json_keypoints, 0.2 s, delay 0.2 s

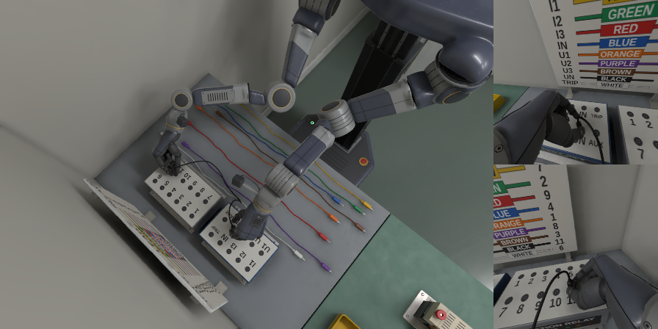R 716 -256 94, 31 62 -72, 92 -40 5, 0, tips 20 38 123, 16 57 126, 6 45 62, -10 43 56, -22 42 51. L 714 20 127, 25 -42 -87, -86 -51 0, 7, tips 15 -31 124, 16 -63 126, 6 -44 74, -10 -40 65, -21 -40 59. Base. Camera 765 182 1082, -22 -26 -94, -68 73 -5
{"right": {"points": [678.5, -330.0, 180.9, 706.4, -251.6, 93.9, 724.7, -259.6, 94.8], "thumb": [19.6, 37.5, 123.1], "index": [16.0, 57.2, 125.9], "middle": [6.3, 44.8, 62.4], "ring": [-10.3, 42.9, 55.7], "little": [-22.0, 41.9, 50.6]}, "left": {"points": [684.3, 70.2, 231.6, 702.5, 13.2, 126.7, 726.0, 26.9, 126.8], "thumb": [15.3, -31.0, 124.4], "index": [15.5, -62.9, 125.5], "middle": [6.0, -43.6, 73.6], "ring": [-10.0, -40.4, 65.3], "little": [-21.2, -39.6, 59.0]}, "base": [0.0, 0.0, 0.000]}

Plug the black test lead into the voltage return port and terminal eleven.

{"right": {"points": [680.5, -329.2, 169.9, 706.8, -251.3, 81.9, 725.1, -259.3, 82.5], "thumb": [20.0, 71.8, 105.1], "index": [24.5, 19.3, 103.8], "middle": [6.3, 44.3, 63.2], "ring": [-10.4, 43.1, 55.3], "little": [-21.5, 41.7, 51.1]}, "left": {"points": [687.6, 68.6, 231.5, 708.5, 13.4, 126.5, 726.2, 23.8, 126.6], "thumb": [14.3, -36.0, 124.4], "index": [15.5, -57.8, 125.5], "middle": [6.5, -43.8, 74.6], "ring": [-10.0, -40.6, 66.1], "little": [-21.3, -38.6, 59.9]}, "base": [0.1, 0.0, 0.000]}
